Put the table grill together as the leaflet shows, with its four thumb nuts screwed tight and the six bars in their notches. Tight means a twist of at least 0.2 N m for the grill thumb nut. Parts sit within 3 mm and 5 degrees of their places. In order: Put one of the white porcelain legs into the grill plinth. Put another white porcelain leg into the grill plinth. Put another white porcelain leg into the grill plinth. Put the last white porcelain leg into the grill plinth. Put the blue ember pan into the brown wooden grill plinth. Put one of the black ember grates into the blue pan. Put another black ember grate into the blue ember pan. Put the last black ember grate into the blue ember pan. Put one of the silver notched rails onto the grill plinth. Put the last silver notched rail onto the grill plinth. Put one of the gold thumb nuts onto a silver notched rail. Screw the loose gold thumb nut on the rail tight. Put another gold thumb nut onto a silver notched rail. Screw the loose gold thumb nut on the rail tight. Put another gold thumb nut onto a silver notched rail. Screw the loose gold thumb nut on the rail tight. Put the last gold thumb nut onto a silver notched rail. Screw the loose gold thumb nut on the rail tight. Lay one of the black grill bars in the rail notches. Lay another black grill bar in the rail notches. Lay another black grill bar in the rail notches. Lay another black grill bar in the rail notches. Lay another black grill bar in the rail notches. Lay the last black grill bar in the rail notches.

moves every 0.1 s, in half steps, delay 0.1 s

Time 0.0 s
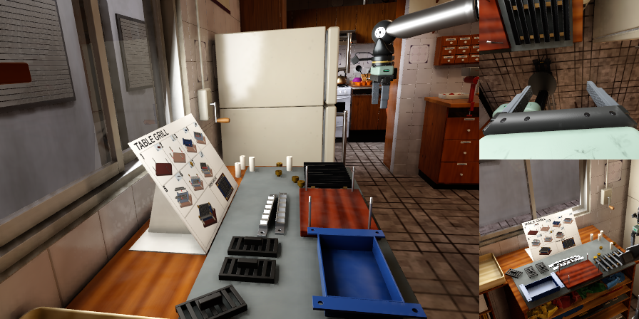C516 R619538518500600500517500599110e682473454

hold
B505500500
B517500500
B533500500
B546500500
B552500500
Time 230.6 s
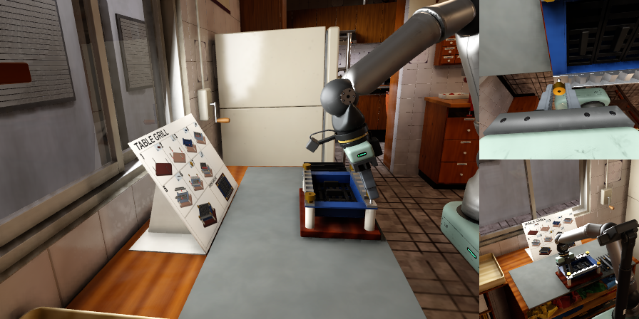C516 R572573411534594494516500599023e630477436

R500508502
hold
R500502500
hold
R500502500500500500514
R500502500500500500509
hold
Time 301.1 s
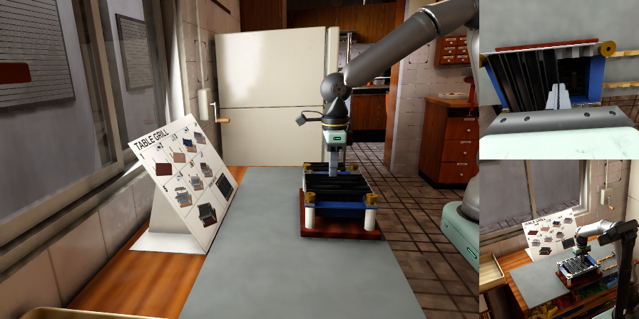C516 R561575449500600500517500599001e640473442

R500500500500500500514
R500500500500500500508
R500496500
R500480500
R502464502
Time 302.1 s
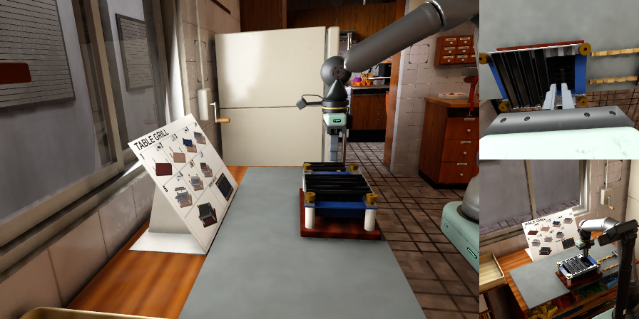C516 R562565457500600500517500599009e645472443

R518528594
R518528596
R518530596
R518530596
R518528596
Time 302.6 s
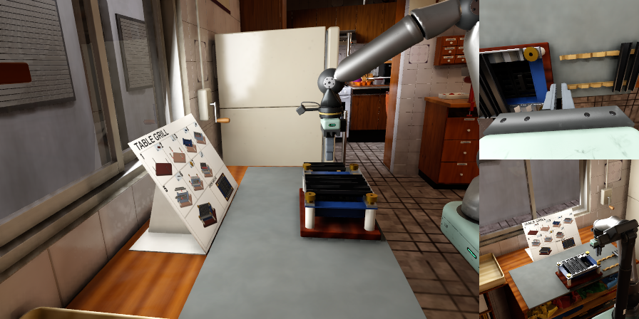C516 R567573483500600500517500599009e641473449

R518528596
R518530594
R518530594
R518528596
R516528594
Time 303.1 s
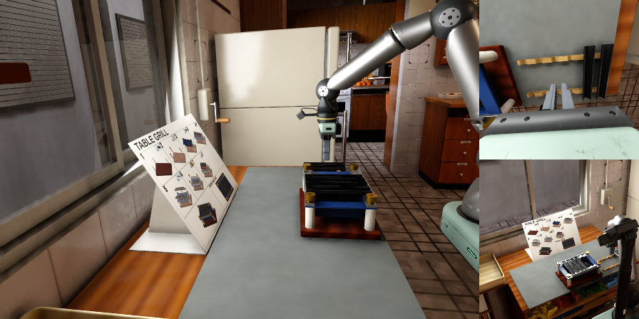C516 R572581510500600500517500599009e634478459

R515528587
R513520569
R510512545
R504506519
R501502506
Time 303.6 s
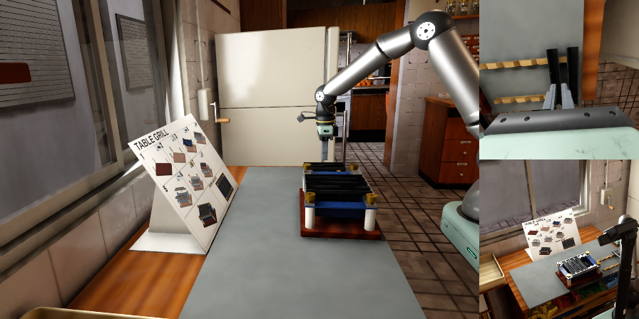C516 R576587528500600500517500599009e629483470

hold
hold
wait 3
R500518498
R500534498
R500538498
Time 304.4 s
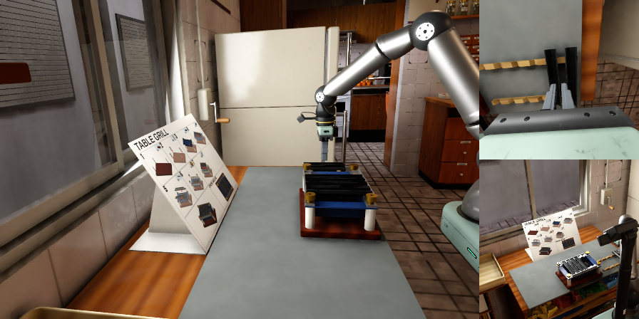C516 R576588529500600500517500599009e628484471

R500530500
R500518500
hold
hold
hold
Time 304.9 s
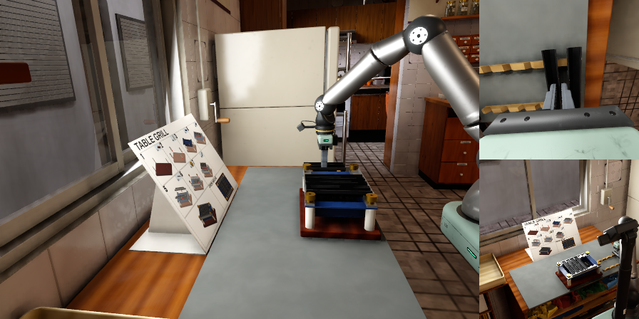C516 R576595528500600500517500599009e626486473

R500500500500500500491
hold
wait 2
R500496500
R500484500
R500466500
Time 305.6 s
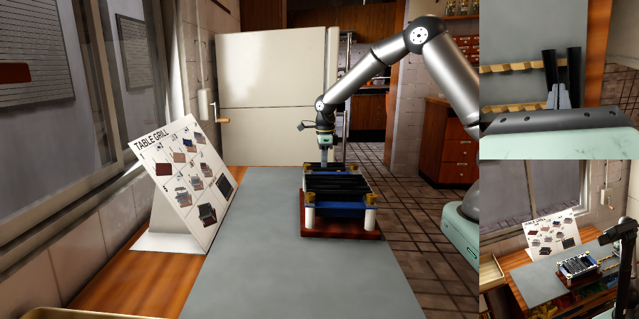C516 R576595528500600500517500599001e626486473

R500454500
R500450500
R500468500
R500490500
hold
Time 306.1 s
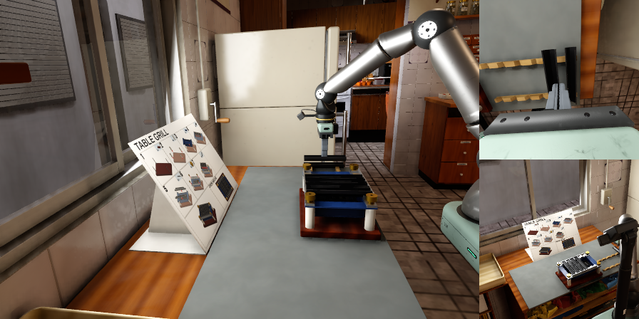C516 R576585528500600500517500599001e629483470

hold
R499482496
R498464489
R493456466
R489458440
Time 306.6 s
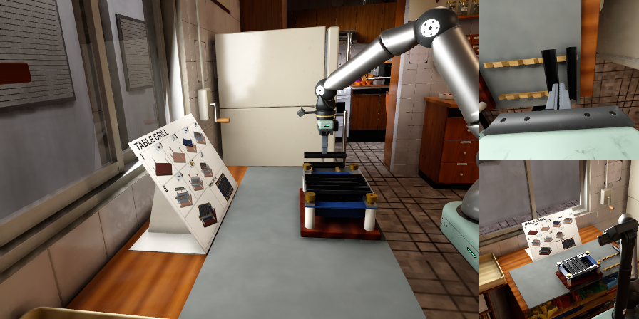C516 R576581527500600500517500599001e631481468

R485462419
R483466410
R484470406
R484470406
R482468406
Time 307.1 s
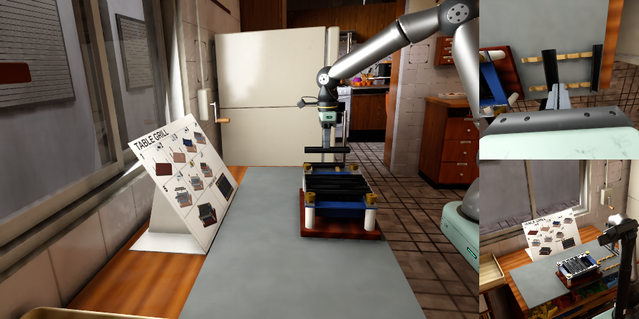C516 R572571506500600500517500599001e638475456

R482468408
R482470408
R483470408
R482468406
R482470408
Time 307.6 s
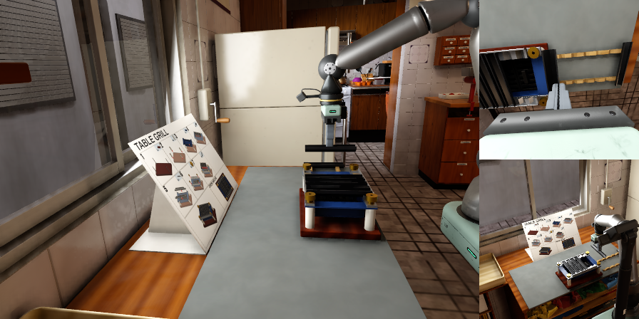C516 R567562480500600500517500599001e645472447

R484480415
R486494423
R490524444
R493550468
R497552487
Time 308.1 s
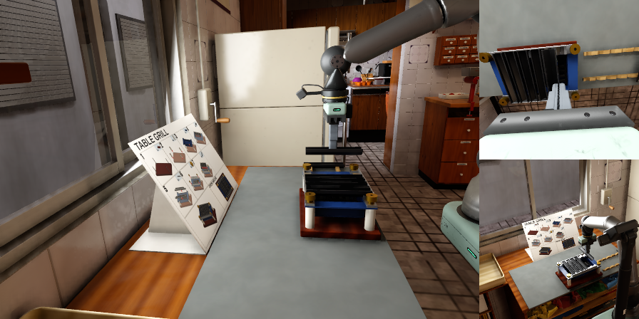C516 R563560458500600500517500599001e647472443

R500540498
R500522502
R500506502
hold
hold
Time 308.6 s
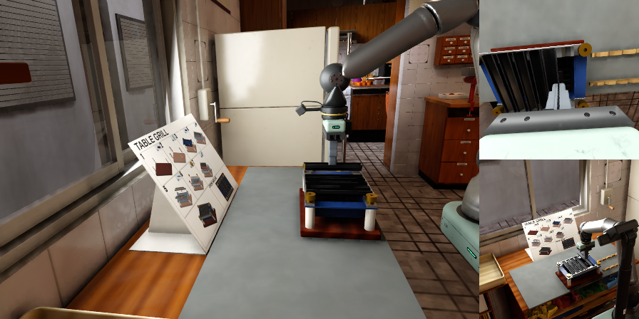C516 R562569456500600500517500599001e643472443

hold
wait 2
R498506500
R498514500
R500518500
R500518500
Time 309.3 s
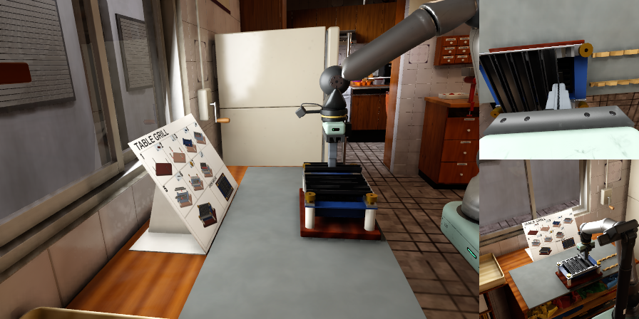C516 R562571456500600500517500599001e642473443

R500518500
R500516500
R500508500
R500502500
hold
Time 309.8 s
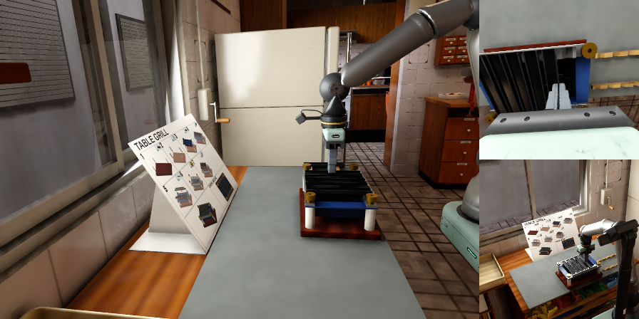C516 R562575456500600500517500599001e640473444

hold
R500500500500500500514
R500500500500500500508
hold
hold
R500488500
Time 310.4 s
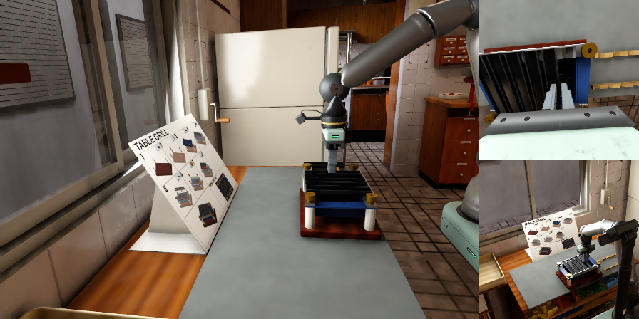C516 R562575456500600500517500599009e640473444

R500470500
R501456506
R504452517
R508466539
R512496566
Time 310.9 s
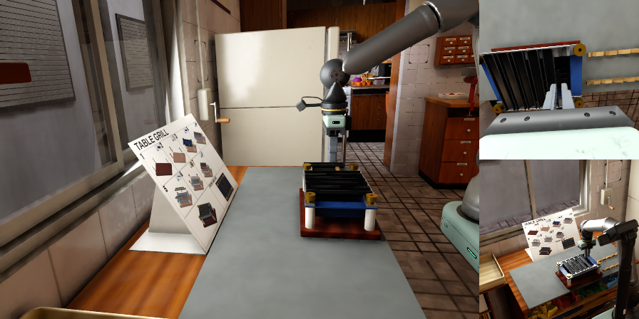C516 R563565459500600500517500599009e644472443

R514520585
R518528594
R520528597
R519528600
R517528598
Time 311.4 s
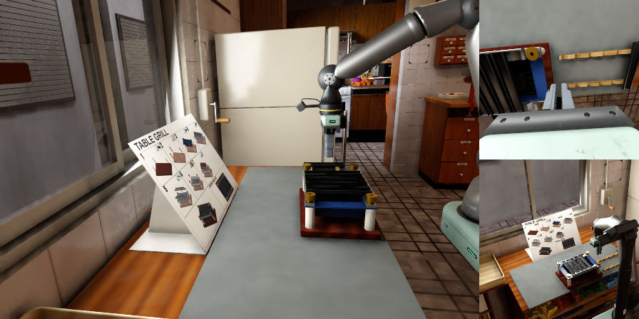C516 R567571484500600500517500599009e642473449

R517530598
R517528598
R519528598
R519528598
R517530598e480522555
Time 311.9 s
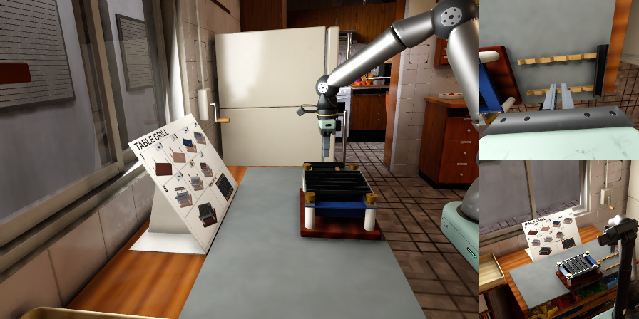C516 R572579511500600500517500599009e635477459

R518530596502498500500
R518528596
R515524581
R511518560
R507510534
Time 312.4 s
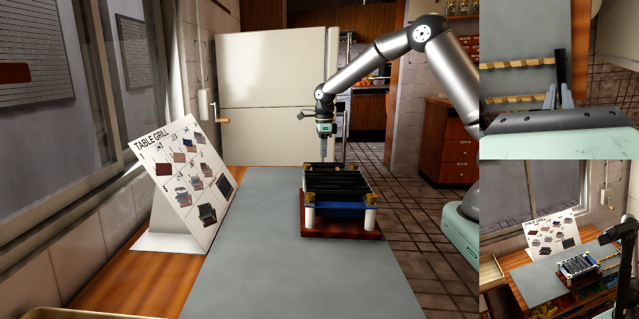C516 R577586536500600500516500599009e629485474

R503504513
hold
hold
hold
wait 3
R500518498
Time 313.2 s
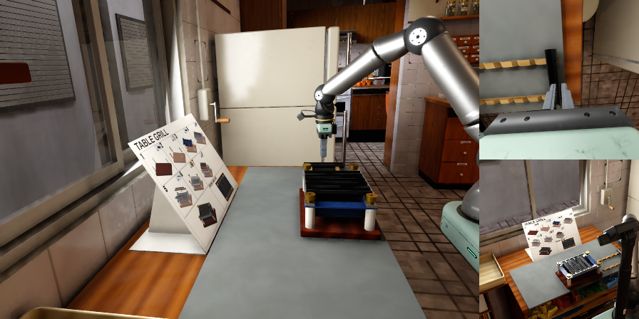C516 R578587539500600500516500599009e628486477

R500534498
R500538500
R500532500
R500518500
hold
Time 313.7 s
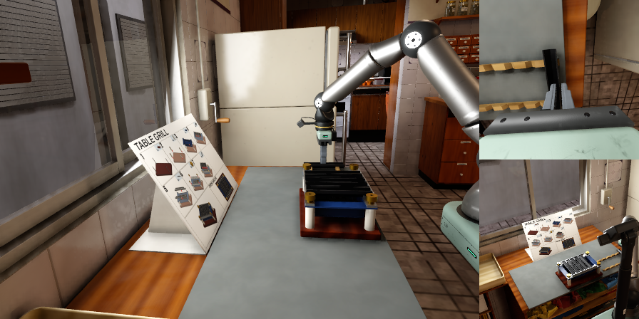C516 R578594539500600500516500599009e626488479

hold
hold
hold
R500500500500502500491
hold
hold
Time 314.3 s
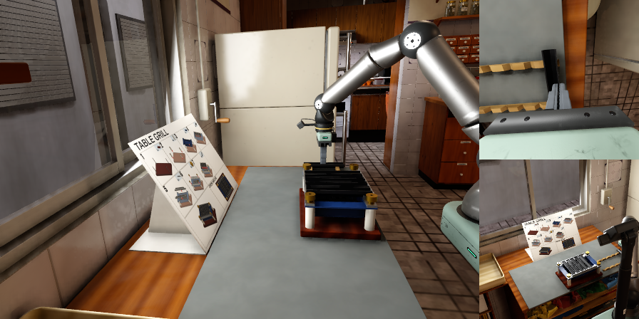C516 R578595539500600500517499599002e626488479

hold
R500490500
R500476500
R500460500
R500448500
R500456498
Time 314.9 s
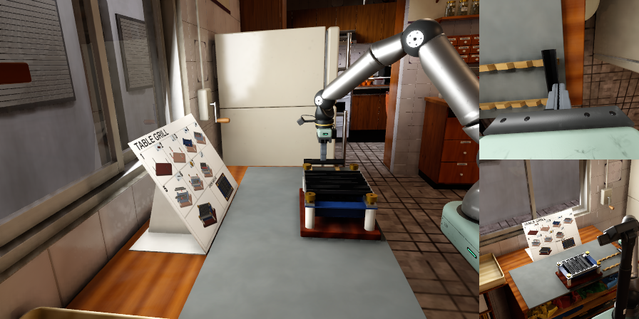C516 R578590539500600501517499599001e627487478

R500480500
hold
R500500500
hold
hold
R496494481
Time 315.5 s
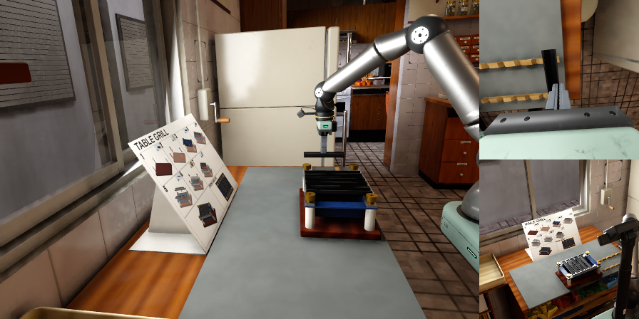C516 R578584539500600500517500599001e629485476

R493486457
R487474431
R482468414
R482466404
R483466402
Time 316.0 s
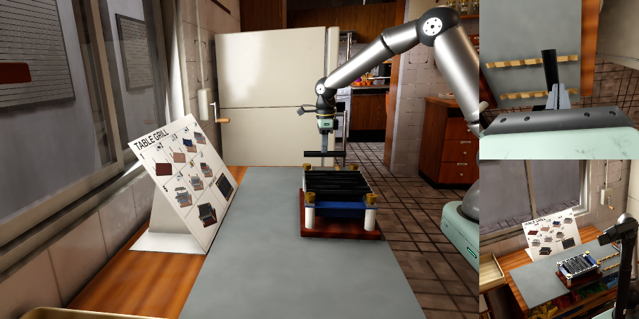C516 R575580525500600501517499599001e632480467

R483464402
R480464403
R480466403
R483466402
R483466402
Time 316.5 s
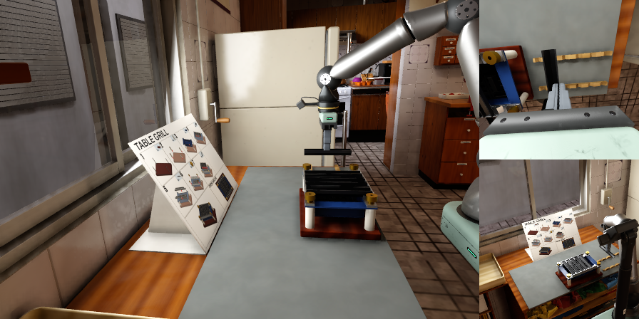C516 R570570497500600501517499599002e640474454

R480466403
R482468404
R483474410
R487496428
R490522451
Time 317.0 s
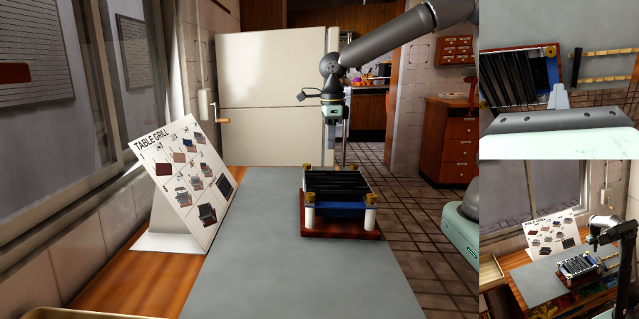C516 R565561470500600501517499599000e646472445

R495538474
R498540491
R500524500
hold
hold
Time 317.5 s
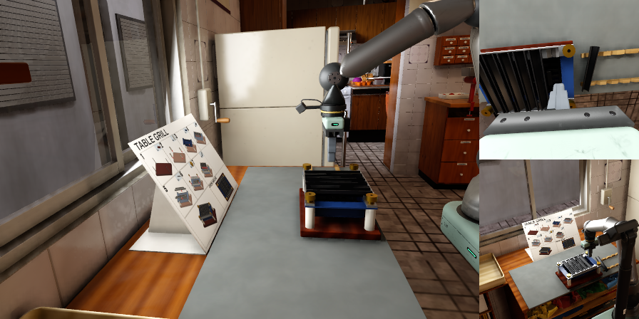C516 R563569464500600500517500599000e643472445

R500500500
hold
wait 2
R501502504500510500520
R502504509502524498500
R505506515505542497500
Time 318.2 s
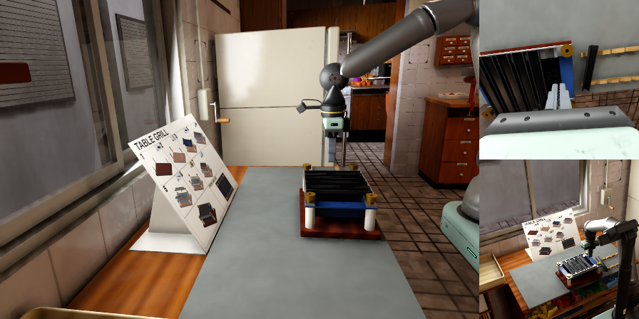C516 R564569464500600501523499597017e643472445

R506506520505558495500
R508508526506574493500
R510512529508586492500
R512512529507592489500
R512512529505594487500
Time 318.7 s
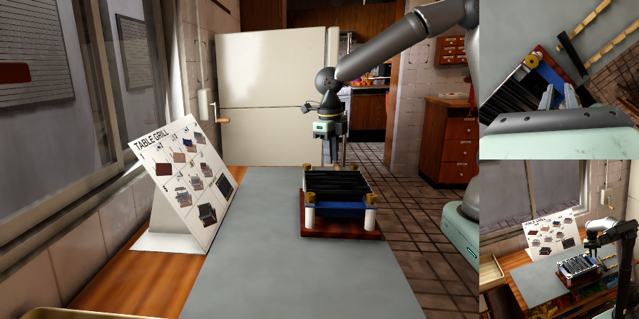C516 R566571471509600504578491562020e640473446

R512512527503592486500
R511510525501592488500
R511510525498592489500
R509512525496592489500
R507512524494592489500
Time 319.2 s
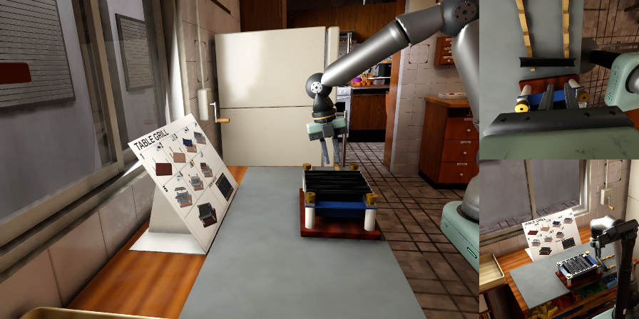C516 R569574478519598491595479478020e632476449

R507510524492592490500
R505510524490594492500
R503510523489594493500
R503512525488592497500
R503512525488588499500
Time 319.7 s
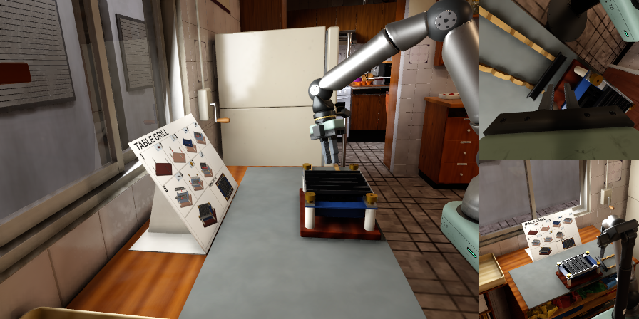C516 R570577485508594468541468415020e628479454

R501508525490580500500
R499508522492570500500
R498514516493552503500
R499520512496534501500
R501530506498518500500
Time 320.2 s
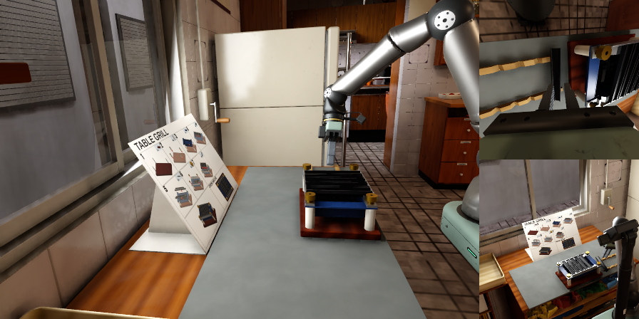C516 R571581491484591462482459411020e630478456

R500536502
R500526500
hold
R500500500
hold
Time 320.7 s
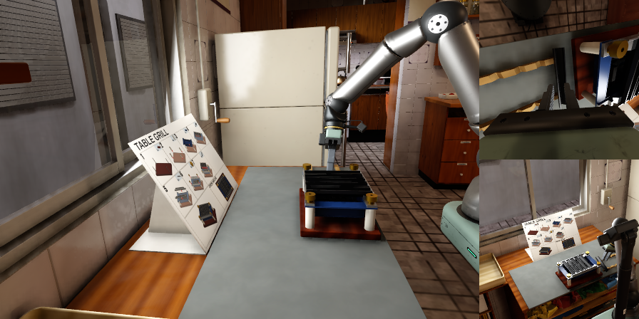C516 R571587491482591462477459412020e628480458

hold
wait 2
R498492498504490501489
R499482496508478500500
R498468491515462497500
R496456489519446496500
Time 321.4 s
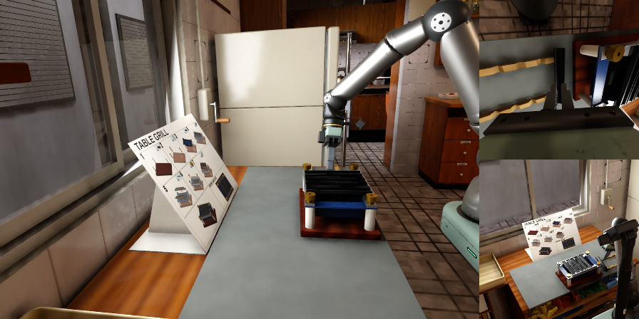C516 R570584491487593465488463408008e629479457

R495448487523436497500
R493446486525430499500
R491444486526428504500
R490444490525430506500
R490448490523436507500
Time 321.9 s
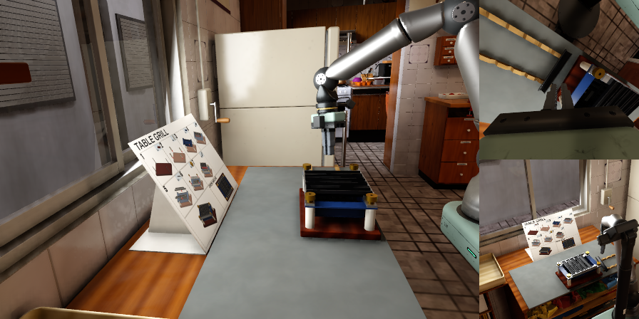C516 R568569487503599485548486413008e634476450

R490454490519442508500
R492466492513456507500
R495480497509474504500
R497492497504488501500
R498498498
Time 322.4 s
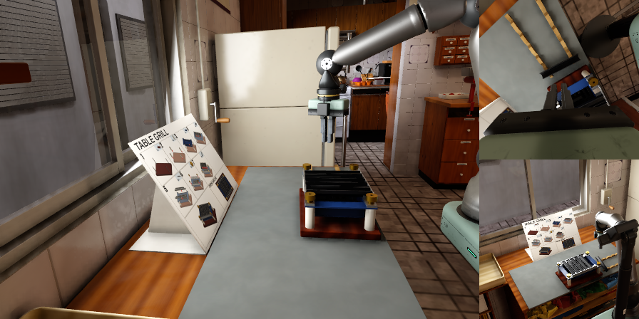C516 R566559485500600500580500439008e642473446

R500500500500500500500
hold
hold
hold
R500506502500490500500
